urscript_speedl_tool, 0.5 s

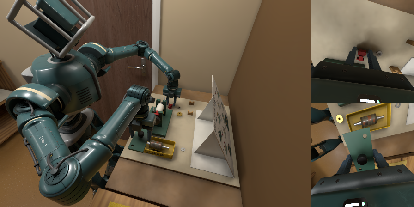R -49 524 438, 0 100 0, 97 0 -26, 62. L 117 677 846, 0 100 0, 96 0 -27, 34. Base. Camera 715, 1 63 78, 100 -2 0

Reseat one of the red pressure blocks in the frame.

speedl(in_tool([0.000, 0.000, 0.000, 0.00, 0.00, 0.00]), a=5) # right
rq_move(132) # right
speedl(in_tool([0.000, 0.001, 0.008, 0.00, 0.00, 0.00]), a=5) # left
rq_move(221) # left
set_base([0.000, 0.000, 0.000])
